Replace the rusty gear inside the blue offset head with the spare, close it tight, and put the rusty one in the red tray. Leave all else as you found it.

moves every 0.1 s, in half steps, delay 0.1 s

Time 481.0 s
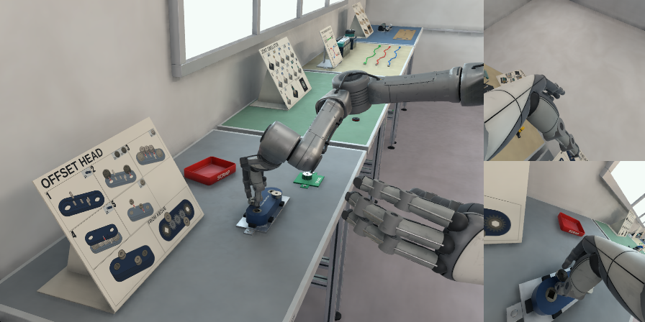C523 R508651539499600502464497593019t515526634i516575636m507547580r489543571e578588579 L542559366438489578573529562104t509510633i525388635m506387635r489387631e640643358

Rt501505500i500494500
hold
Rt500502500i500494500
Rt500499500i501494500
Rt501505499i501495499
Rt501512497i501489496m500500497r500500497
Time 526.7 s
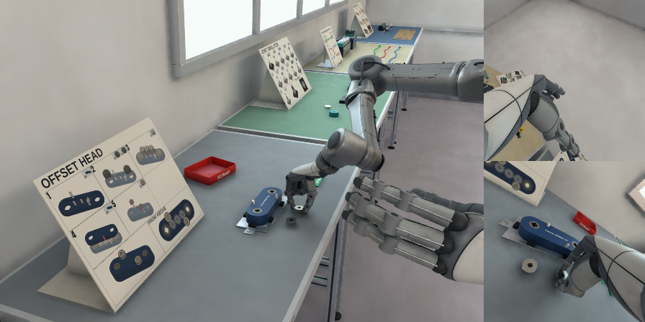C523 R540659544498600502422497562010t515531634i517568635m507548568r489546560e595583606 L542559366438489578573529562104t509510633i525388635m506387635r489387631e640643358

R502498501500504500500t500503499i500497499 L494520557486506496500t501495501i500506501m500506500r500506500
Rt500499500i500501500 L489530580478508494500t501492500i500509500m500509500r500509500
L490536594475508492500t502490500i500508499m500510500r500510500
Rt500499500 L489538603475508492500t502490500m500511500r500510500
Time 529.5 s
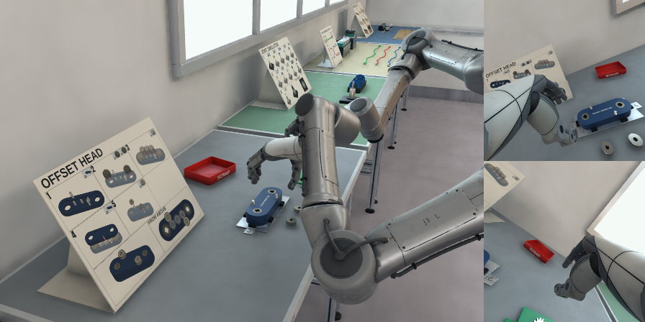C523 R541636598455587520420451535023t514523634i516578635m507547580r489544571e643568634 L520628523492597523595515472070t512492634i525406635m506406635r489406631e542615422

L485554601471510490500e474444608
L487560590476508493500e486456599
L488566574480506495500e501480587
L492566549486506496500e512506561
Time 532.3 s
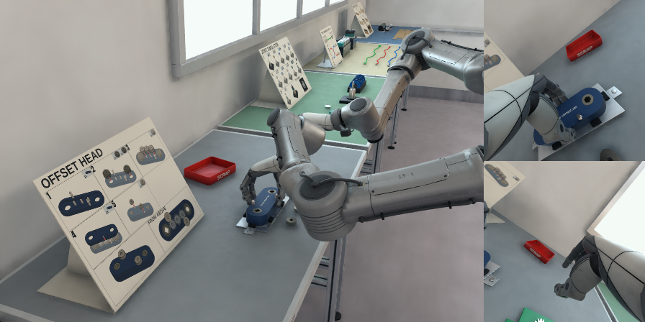C523 R541636598455587519420451535023t514523634i516578635m507547580r489544571e642568634 L517655545500600500593500463056t512487634i525415635m506414635r489415631e540607447

Lt502475497i499511499m500505499r500502500
Lt504460490i499519496m500509497r500505499
Lt504456488i498523495m500512497r500506499
Lt504456487i498525494m500515496r500507499
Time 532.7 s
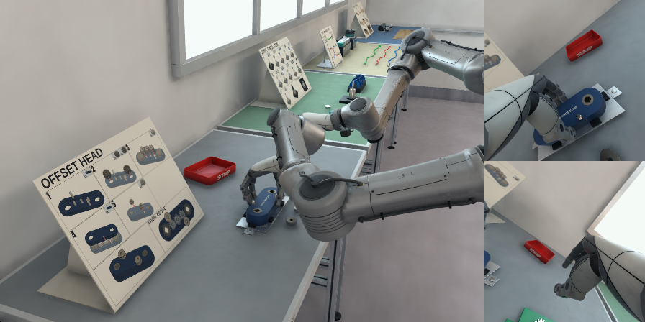C523 R541635598455587519420451535023t514523634i516578635m507547580r489544571e642568634 L517655545500600500593500463053t513485634i525416635m506416635r489415631e540607447

Lt504457487i498526494
Lt504456486
Lt504456486
L501496498t504456486i498525494
L501492498t504456486
L501482498t504456486
L501470498t504456486
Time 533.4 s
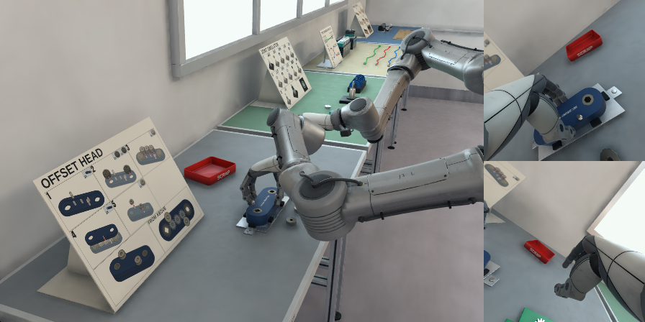C523 R540636598455587519420451535023t514523634i516578635m507547580r489544571e642568634 L517654545500600500593500463052t513484634i525417635m507416635r489416631e540607447

L502462497t504456486
L502458497t504456486
L501464498t504456486
L501478498t504456486
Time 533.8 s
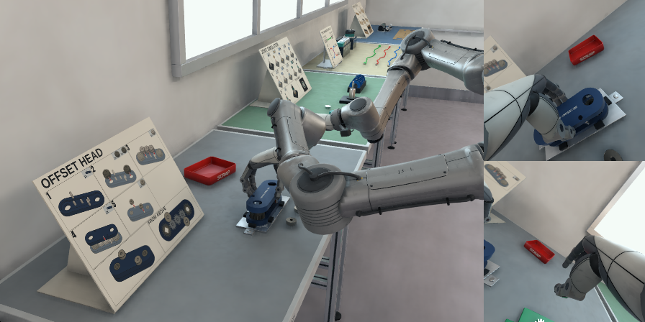C523 R540635598455587519420451535023t514523634i516578635m507547580r489544571e642568634 L517647545500600500593500463052t513484634i525417635m507416635r489416631e538602447

Lt504456486
Lt504456486
Lt504456486
Rt500499500i500501500 Lt504456486
Rt499492502i500510502 Lt504456486
Rt497481502i500522502 Lt504456486
Rt495472499i500526499 Lt504456486
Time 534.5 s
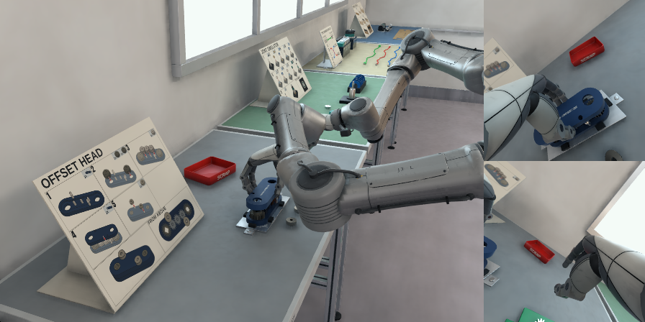C523 R540636598455587519420451535026t514521635i516581636m507547580r489544571e642568634 L517647545500600500593500463052t513484634i525417635m507416635r489416631e538602447

Rt496475497i500523497 Lt504456486
Lt504456486
Lt504456486
Lt504456486
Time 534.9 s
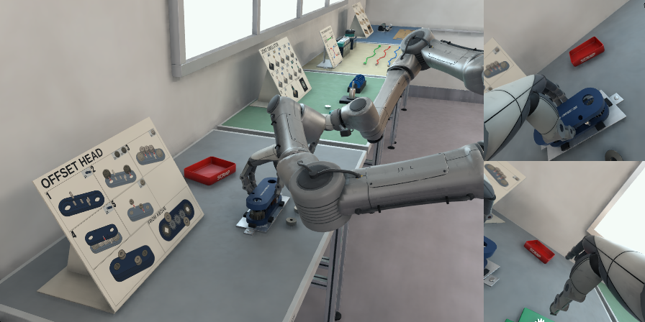C523 R540636598455587519420451535071t509491633i516610635m507547580r489544571e642568634 L517647545500600500593500463052t513484634i525417635m507416635r489416631e538602447

Lt504456486
Rt501505501i500496501 L498488485t504456486
R502496497502498501500t501508501i500493501 L489476460t504456486e494498468
R496498484499502497500t502511500i500491500 L480468432501500503500t504456486e490494440
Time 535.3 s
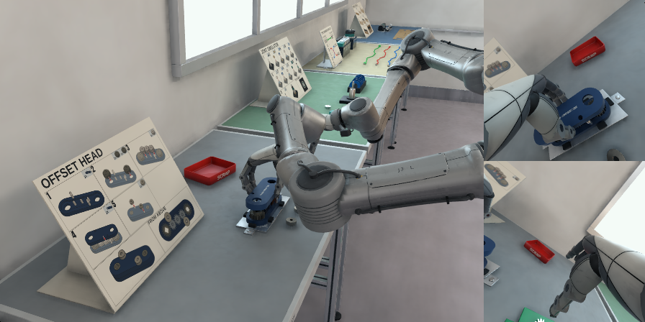C523 R540636598455587519420451535068t509493634i516607636m507547580r489544571e642568634 L516646543500600500593500463052t513484634i525417635m507416635r489416631e538602446

R483502462494512491500t502510500i500494499 L472466411502500508500t504456486e490492417
R470506437489518487500t501509499 L466470395503500514500t504456486
R461510418487524483500t502509496i500496499 L462480388506500520500t504456486
R454510406485526479500t502510493i500493497e374510442 L465486388508500526500t504456486
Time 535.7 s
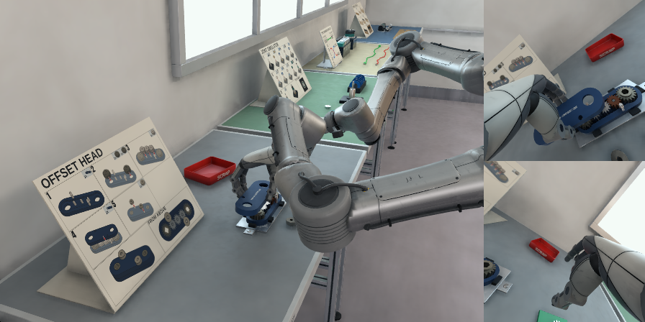C523 R536637589463591518421459545051t511506634i516598636m507547580r489544571e632569631 L509640524492600503593509463052t513484634i525417635m507416635r489416631e536600428

R454512402484528476500t502510490i500490493e370506428 L465488388509500527500t504456486m499514497e523506381
R457512401486528477500t502510492i500490490e378510419 L465488388509500527500t503456486e531504379
R458516404486526477500t502509495i501490491e394518417 L466490390509500527500t503456486
R461518413486524480500t500501498i500495495e411520420 L468488394508500526500t503456486
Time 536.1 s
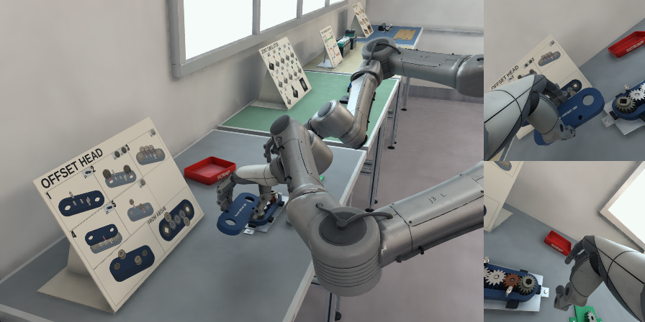C523 R526641568482598512427479565031t514519623i516585627m507547580r489544571e607572618 L499638500471595510588530464052t513484634i524417635m506416636r489416631e541600401

R469524427487522483500i500496498e429522429 L472490403507498523500t503456486
R478522444489518487500i500496500e447518440 L476492420506498520500t503456486e541494424
R484520460493514489500t500501500 L480492436506500518500t503456486e538488441
R491512476494508494500t500503500i500498500 L488490458503500514500t503456486i499524494e526488462
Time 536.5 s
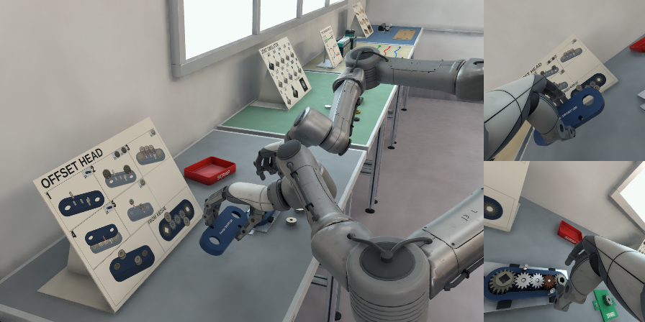C523 R520646553496600504436494577029t514518622i517579624m507547580r489544571e591576603 L492637480456588516582547467052t513485634i524417635m506417636r489416631e550599379

R501510491t501505500 L500496481t503456486
R502500501t500502500i501497499m500500499 Lt503455486
R502498504500500500500t500499500i500500499m500499500 Lt503455486
R502498501t500501500i500501500m500500501 Lt503455486
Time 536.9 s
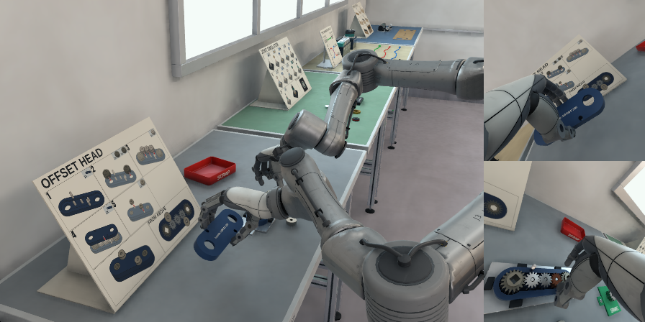C523 R519648551498600502438497578023t515522622i517577623m507547580r489544571e588577599 L490637476453586516580550468052t513485634i525417635m506417636r489416631e554597373

Rm500500501 L503494499t503455486
Lt503455486
Lt503455486
Lt503455486
Lt503455486
Lt503455486
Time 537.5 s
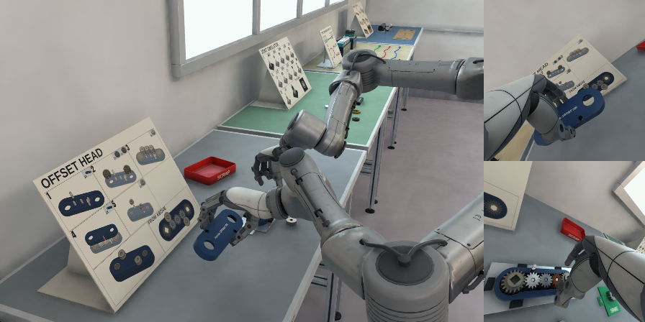C523 R519648550498600503438497578023t515523622i517578624m507547581r489544571e588577599 L490637476453587516580550468052t513485634i525417635m506417636r489416631e554597373

R507498504 L504494505t503455486
L506494506t503455486
R504498505 Lt503455486
Lt503455486
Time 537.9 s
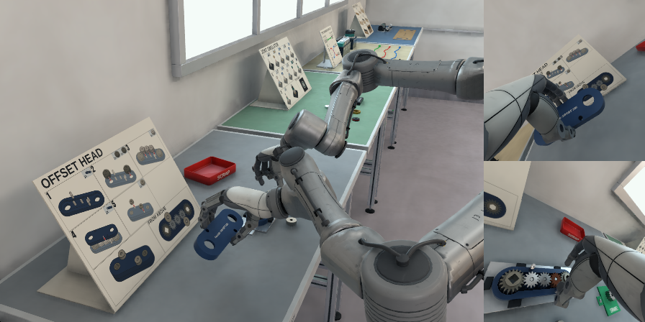C523 R519648551498600502438497578023t515523622i517578624m507547581r489544571e588577599 L490637477453587516580550468052t513485634i525417635m506417636r489416631e553598374

Lt503455486
Ri500499500 Lt503455486
R504510500500502500500 Lt503455486
R504524500500504500500 Lt503455486
R504532500 Lt503455486
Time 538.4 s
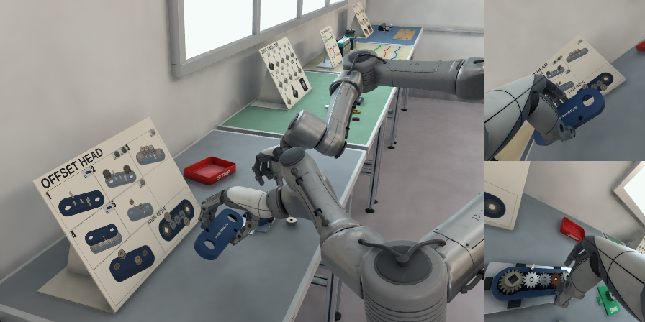C523 R519649551498600503439497579023t515523622i517578623m507547581r489544571e588578599 L491637477453587516580550468052t513485634i525417635m506417636r489416631e553598374

R503532502 Lt503455486
R503528502 Lt503455486
R503522499 Lt503455486
R503512499 Lt503455486
